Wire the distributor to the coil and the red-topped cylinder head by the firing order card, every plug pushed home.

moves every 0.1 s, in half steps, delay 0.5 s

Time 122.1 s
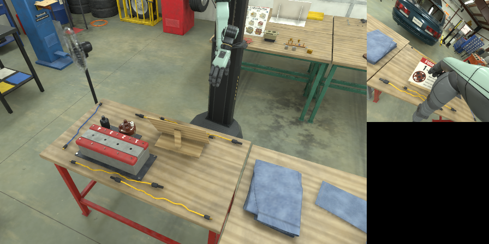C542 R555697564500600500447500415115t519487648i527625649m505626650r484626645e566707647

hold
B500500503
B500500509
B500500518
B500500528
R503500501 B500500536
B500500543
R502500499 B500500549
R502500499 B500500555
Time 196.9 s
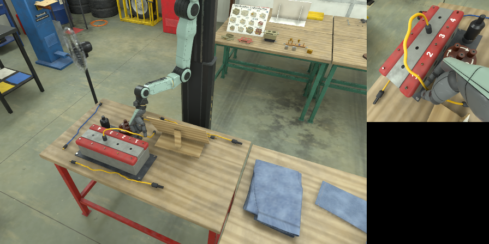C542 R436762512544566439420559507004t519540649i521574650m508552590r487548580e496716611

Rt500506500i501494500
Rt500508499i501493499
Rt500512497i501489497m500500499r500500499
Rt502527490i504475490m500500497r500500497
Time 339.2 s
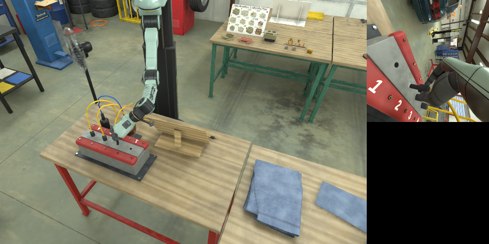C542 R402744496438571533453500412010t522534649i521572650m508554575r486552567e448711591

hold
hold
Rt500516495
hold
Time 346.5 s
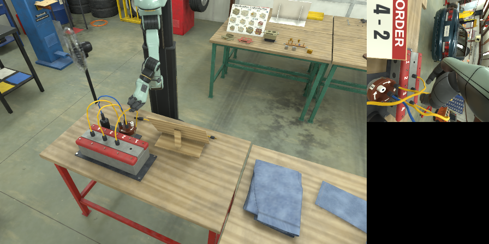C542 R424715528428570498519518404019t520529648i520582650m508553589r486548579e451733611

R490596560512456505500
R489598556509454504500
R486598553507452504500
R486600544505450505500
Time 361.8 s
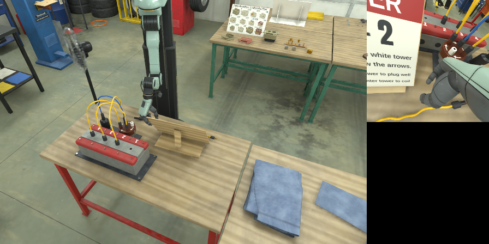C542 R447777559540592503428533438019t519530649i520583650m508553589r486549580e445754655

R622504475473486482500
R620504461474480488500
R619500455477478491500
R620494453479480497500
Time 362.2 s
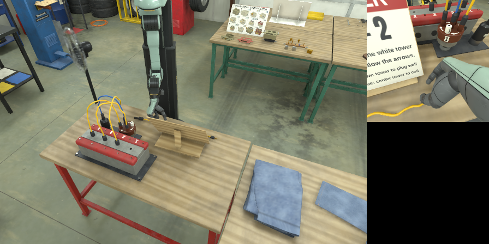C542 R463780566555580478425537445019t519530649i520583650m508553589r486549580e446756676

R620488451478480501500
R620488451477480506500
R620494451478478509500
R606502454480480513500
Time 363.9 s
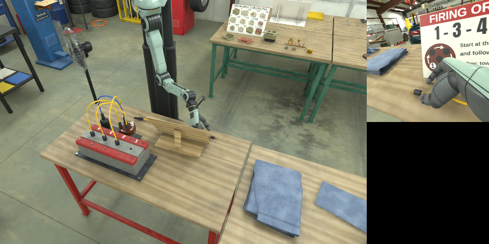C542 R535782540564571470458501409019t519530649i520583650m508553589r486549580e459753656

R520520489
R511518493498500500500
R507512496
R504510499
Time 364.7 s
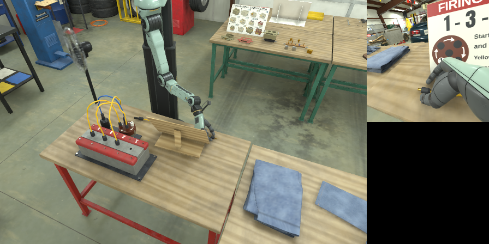C542 R543790535564571470458500409019t519530649i520583650m508553589r486549580e465751650

Ri500499500
hold
Rt498501500i500498500
Rt499504500i501494500
hold
Rt499504500i501494500
Rt499504500i500494500
Rt498504500i500495500
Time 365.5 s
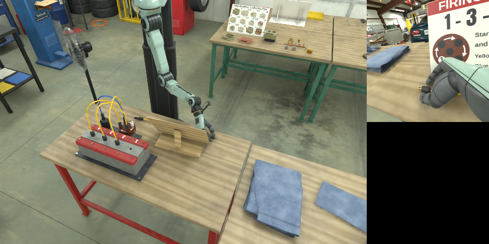C542 R544790535564571470458500409018t520530648i520583650m508553589r486549580e465751650

Rt498505500i500494500
Rt498505500i500494500
Rt498506500i500498500
Rt499508498i501493498
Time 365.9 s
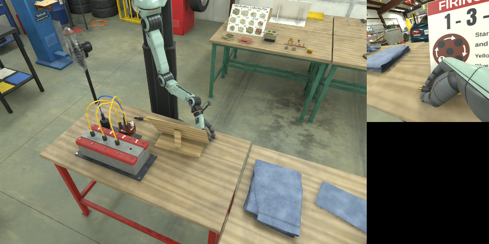C542 R544790535564571470458500409012t521533649i521576650m508553589r486549580e465751650

Rt500521493i503480492m500500497r500500497
Rt502531488i506469486m501500496r500500496
Rt502531488i506469486
Rt501532487i506467485m500500496r500500497
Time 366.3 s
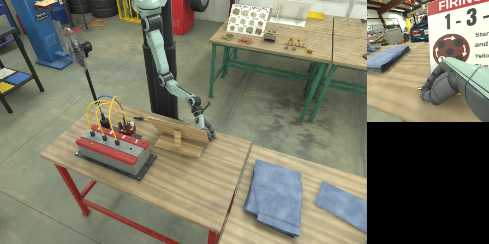C542 R544790535564571470458500409007t521536650i521571651m508553589r486549580e465751650

Rm500500496r500500497
Ri506468485m500500496r500500497
Rt501530488i505469486m500500496r500501497
Rt501528489i505471487m500500496r500501497
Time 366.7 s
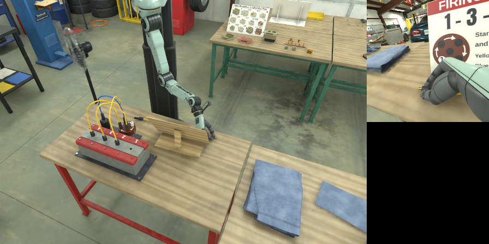C542 R544790535564571470458500409003t522539649i521569650m508553586r486549577e465751650

Rt501527490i505472488r500501497
R498502500t502530488i506469486m500500497r500501497
R498488500499502502500t502535485i507465482m500501497r500501497
R497470503496504507500i507464482r500501498
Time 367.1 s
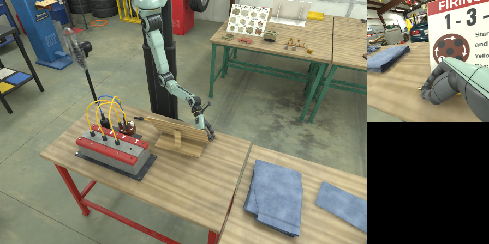C542 R544790535564571470458500409003t521539649i522569651m508553582r486549573e465751650

R494448508491506513500t502529489i506470486r500501498
R490430511487508515500t501522493i504477491m500500499r500501499
R487408513484512520500t503526491i505473489
R483392516481516525500t503529489i506470486
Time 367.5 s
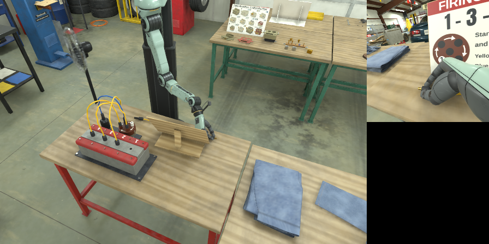C542 R543790535564571470457500410003t521539649i521569651m508553577r486550569e465751650

R480386519477518526500t504533487i507467484
R475384523477518526500t504536484i507464481
R466384522477520526500i507464482
R460388520477522526500
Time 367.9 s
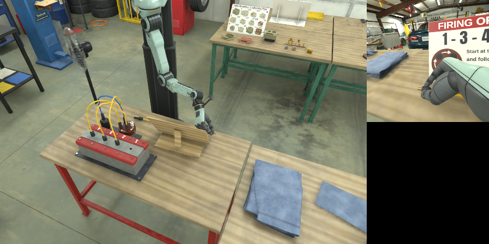C542 R541777537554574461453488412004t520539649i522569651m508554575r486552567e465751652

R448394516480522527500
R440402514480524527500
R426412509479524525500
R412424502481526525500
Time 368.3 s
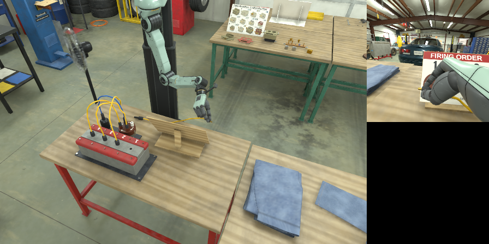C542 R535752541533575442446465423003t521539649i522569650m508554575r486552567e468751654

R398442495486526526500
R393458491488524526500
R387472484489524523500
R384486478491524521500
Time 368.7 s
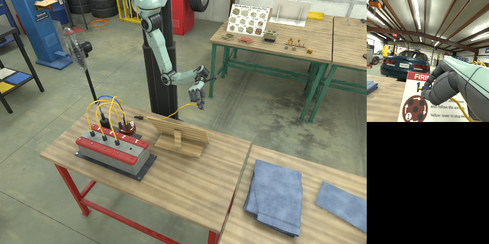C542 R521729544508568428444443440003t521539649i522569651m508554575r486552567e472750654

R383496474495522522500
R384506472497520521500
R384510470499518521500
R385508474503516520500t505535485
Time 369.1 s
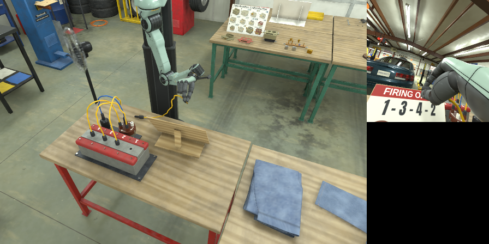C542 R498717543482560422447427457003t521539648i522569651m508554575r486552567e468751654

R389486493505516519500
R398462514505516519500
R414438535506516517500
R428422550508516515500
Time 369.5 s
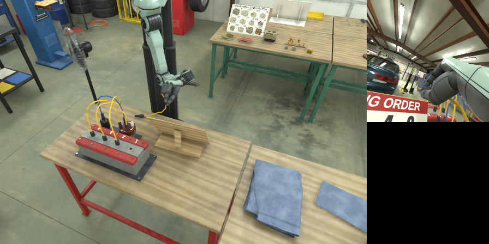C542 R471717537461553424453418467003t521539649i522569651m508554575r486552567e461753655

R435416556509516512500
R436418558511516514500
R431426555520516514500
R429440546528514514500
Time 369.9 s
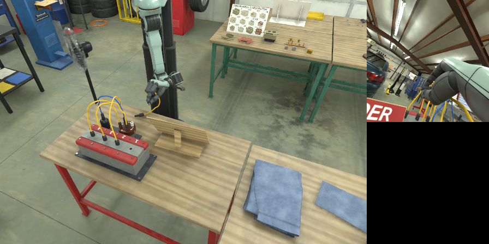C542 R447711538445549432461413469003t521539649i522569651m508554575r486552567e455754656

R437474521536510514500
R451516493546506512500
R469556466549500509500
R486586450550494504500
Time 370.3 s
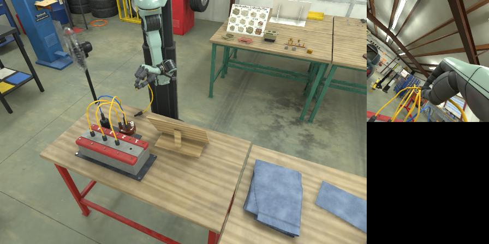C542 R431693551433548443466413465003t522539649i522569651m508554575r486552567e454753655

R495602446549492501500
R502606446547490499500
R504612450547488497500
R504616456547488497500
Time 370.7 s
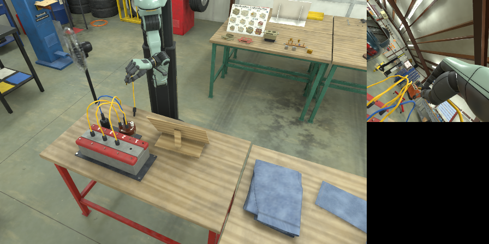C542 R418692555426556463471424442003t522539649i522569651m508554575r486552567e454751646

R504612466547488497500
R503606477546490495500
R502588489540492497500
R501566498532492496500
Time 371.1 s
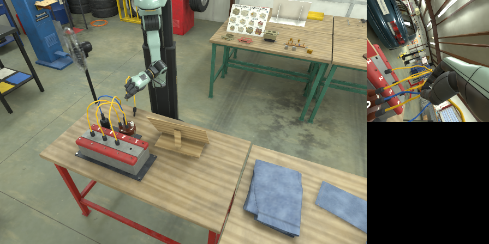C542 R417715544427566482476451416003t522539649i522569651m508554575r486552567e452750642

R500544502522494497500
R499526502514496497500
R500512502508498498500t503533487i506467484
Rt501528490i505472488
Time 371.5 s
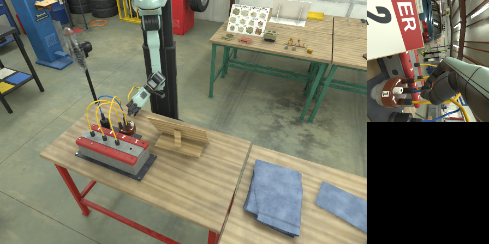C542 R417739538429570501482484403003t522539649i522569651m508554575r486552567e451749638

Rt499520494i503479493m500501499r500501499
Rt499519494i503481493
hold
Ri504480493m500499501r500499501
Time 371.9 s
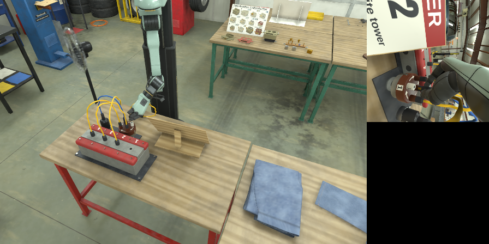C542 R417748538430570510486500401003t522539649i522569651m508554575r486552567e450748637

hold
hold
hold
hold
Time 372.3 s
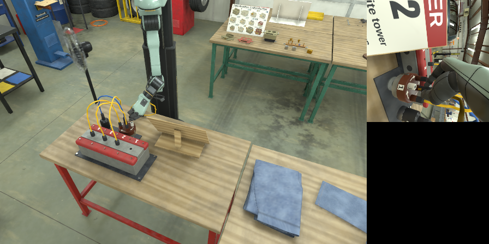C542 R418748538430570510486500401005t520538649i521569651m508555574r486553566e450748636

hold
hold
R500504500494500499500
R500508500487500499500
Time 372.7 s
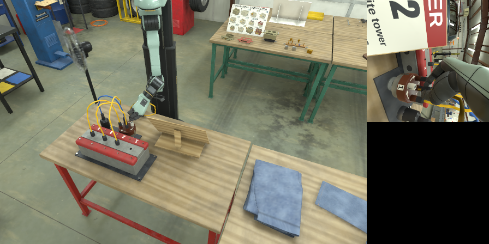C542 R418748538430570510486500401004t520538649i524569651m508554575r486552567e450748636

R500510500487500499500
R502510501487500499500
R502506500491500498500
hold
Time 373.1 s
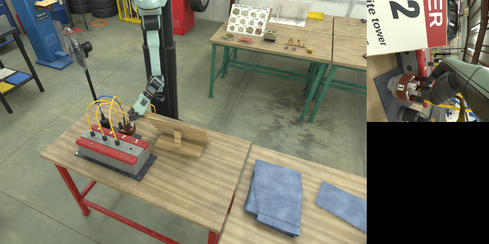C542 R418748538430571509486499401004t519538649i524569651m508554575r486552567e450748636

hold
hold
hold
hold
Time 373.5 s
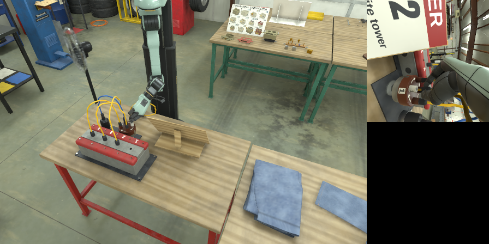C542 R418750538430572503486490401004t519538649i524569651m508554575r486552567e450750641

hold
hold
hold
R500502500
R500504498
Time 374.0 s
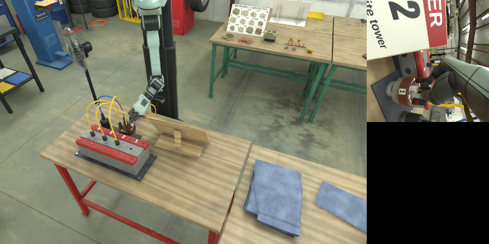C542 R418750538431572502486490402004t519538649i524569651m508554575r486552567e450750642

R498506499
R498506499
R500508500
R500510500
Rt504523493i502477491
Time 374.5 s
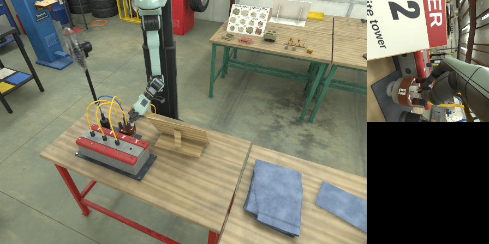C542 R418750538431572502486490402004t519538649i524569651m508554575r486552567e450750642

Rt505527491i503473488
Rt505530489i504470486
Rt506534487i506467484
Rt507537485i507464482
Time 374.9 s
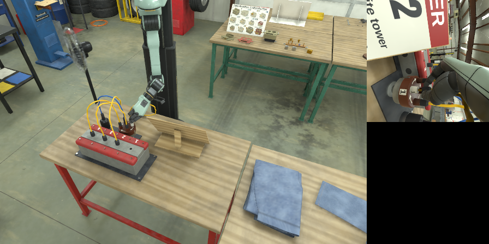C542 R418751538431572502486489402004t518539649i524569651m508554575r486552567e450750642

Rt507539484i507463481
hold
R498500500i507463481
R498494500
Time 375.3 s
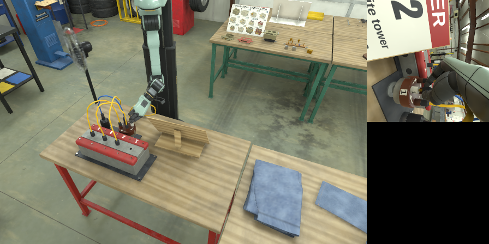C542 R418752538431572502486489402003t516538649i522568651m508554575r486552567e450750642

R499492502497500503500
R500494502493500504500t507533488i505469486
R503498503491500504500t507525492i504476491m500501499r500501499
R501500504489500505500t506521494i503481493
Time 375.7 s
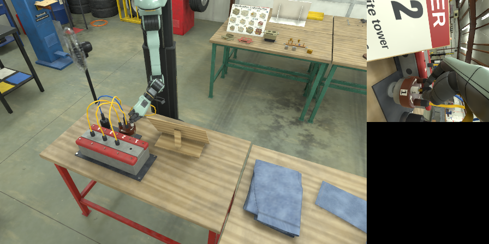C542 R418752537431572502486489402003t516539649i522568651m508554575r486552567e450750642

R500500502491498504500i503480493
Rm500500501
hold
hold
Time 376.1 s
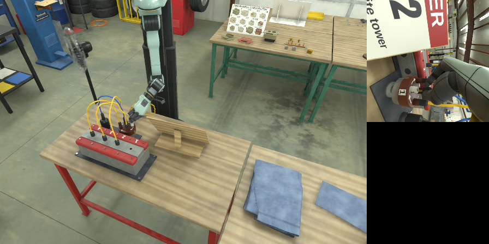C542 R418750538430571500486487402003t515539649i522567651m508554575r486552567e450751643

hold
Rr500499501
R502500501
R504500501
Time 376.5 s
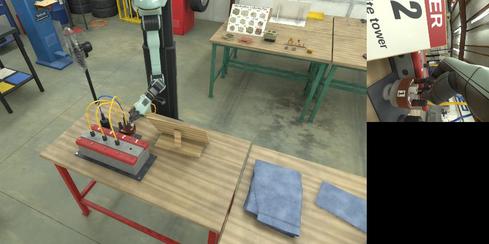C542 R418750538428569496487480403004t516538649i522568651m508555575r486553566e450752647

R504502499
R502506500
R500506500
R500506500
R500506500
R500510500t505524492i504478491
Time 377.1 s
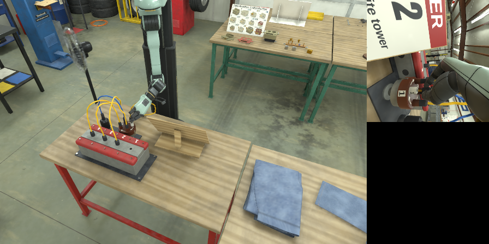C542 R418750538428569496487480403004t517538649i522568651m508555575r486552567e450752647

Rt505528491i504474489
R498508500t506531489i504471487
Rt507534487i502468485
Rt508537485i504465482
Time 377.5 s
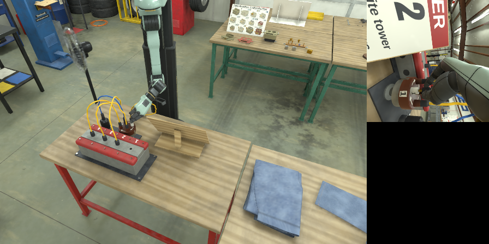C542 R419751538428569496487480403004t517538649i522568651m508555575r486552567e450752648

Rt509541483i507462480
hold
R496502501498502499500
R495504503493502496500
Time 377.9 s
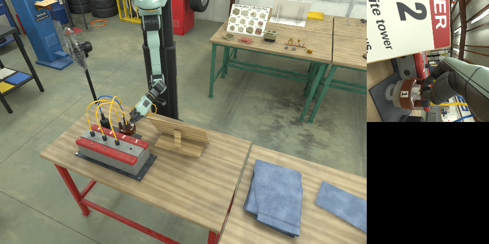C542 R419752538428569496487480403003t515539649i525567651m508555575r486552567e450752648

R495508505491500496500
R495512503493500497500
R495516503494500499500
R497518503494500501500
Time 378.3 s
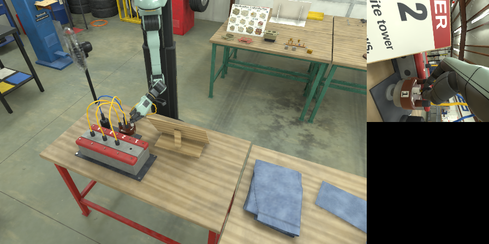C542 R419752538428569496487480403003t515539649i522567651m508555575r486552567e450752648

R497518503494500501500
R495522503494500501500
R495524503496500501500
R494528501
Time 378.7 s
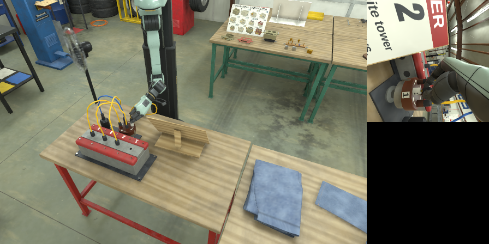C542 R419753538430571492486475404002t514539649i522567651m508555575r486552567e449753651

R492526502
hold
hold
R492518502
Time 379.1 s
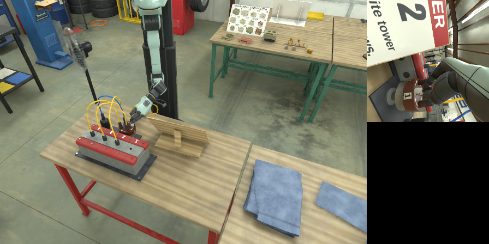C542 R419754538429569487487469406002t512540649i522567651m508555575r486552567e449753654

R492510500508500498500
R491500498512500497500
R493498497512502497500
R494496499510500498500
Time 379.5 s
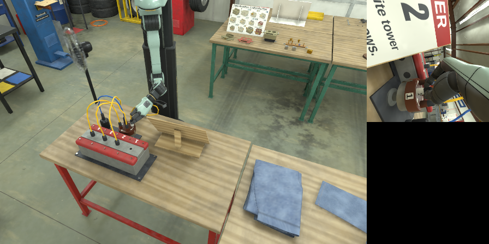C542 R419756539428568486487468406001t511541648i522567651m508555575r486552567e449754655

R494496501508500498500
hold
hold
hold
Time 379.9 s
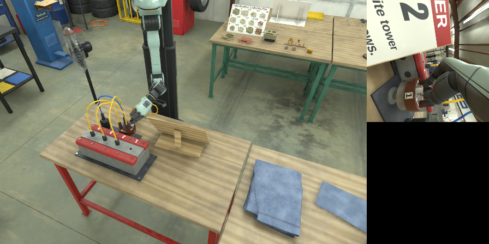C542 R419755538429570490487473405002t512540649i522566651m508555575r486552567e449753653

R496500501t510538485i507463482m500499501
R496502501t508525491i503478490m500498504r500499504
R497502503500500502500t506503498i499503498m500499507r500499506
R497500503t507491500i498519500m500497509r500497509
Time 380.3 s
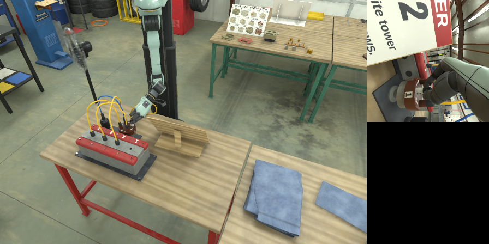C542 R419755538430571493486477404002t513539649i522566651m508555575r486552567e449753651

R500494502t507490500i498516499m500500509r500497508
R508484500t505490500i498514499r500499507
R518474500t501496500i500503500m500500503r500500505
R523468501498500499500t499500500i500499500m499500502r500500504
R518466500489502490500r500500501
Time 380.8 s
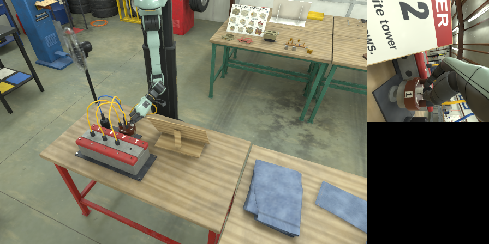C542 R419755538430571493486477404004t514538648i521569650m508553581r486551572e449753651

R516460498481504480500i500498500r500500499
R526448498473504474500t500501500
R537438501471504474500
R549440517483504488500r500500499
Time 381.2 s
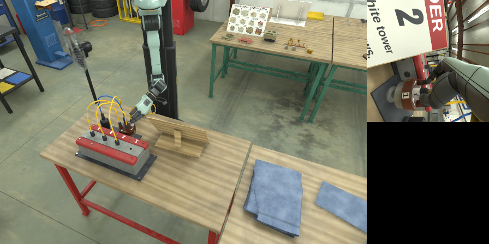C542 R421751539430571493486476404021t521528649i520584650m508552589r486548581e450752650

R557450532498504500500
R569466531512496507500
R577478523525490509500
R581488501535488510500
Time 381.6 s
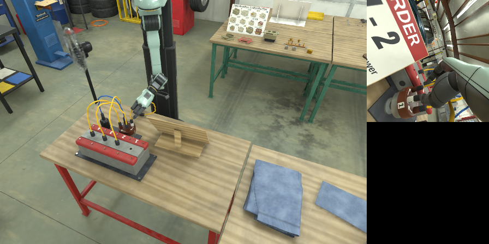C542 R427741538441579482479464409019t519530649i520583650m508552589r486548581e451752648

R582496483540486511500
R572498475537488510500
R556498476533492509500
R537498483526496506500
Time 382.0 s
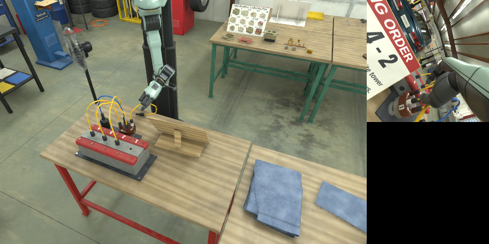C542 R441731544442579481481464409018t520530649i520583650m508552589r486548580e455751646

R522498489517498502500
R509500494508498500500
hold
hold
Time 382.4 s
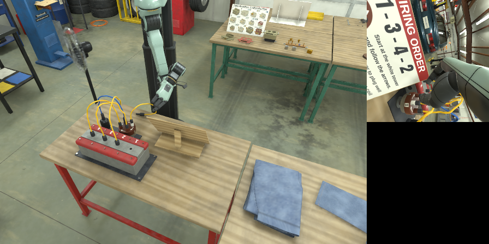C542 R457730541436577498491489401018t520530649i520582650m508552589r486548580e465745633

hold
R496502519494502501500t500497500i499503500
R493506539488506503500
R490512560488508503500t500497500
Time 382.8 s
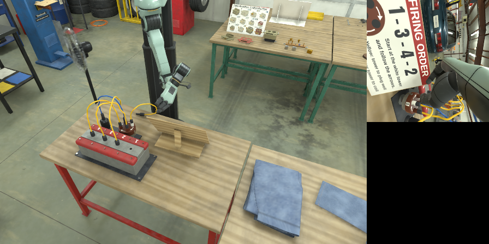C542 R462730539434575505493500400018t520530649i520582650m508552589r486548580e470739625

R486514577490508502500
R479518593491510504500
R473522603493510504500
R465532603497510503500
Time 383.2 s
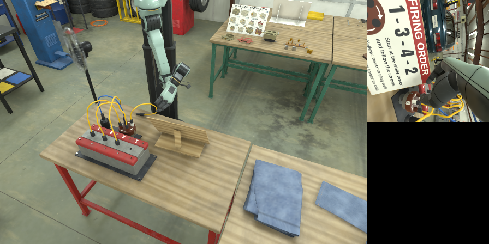C542 R461730542434575504491497400020t519529649i520584650m508552589r486548580e470741627

R457542597499512504500
R450556584503514503500
R446572568505516505500
R447586552508516506500
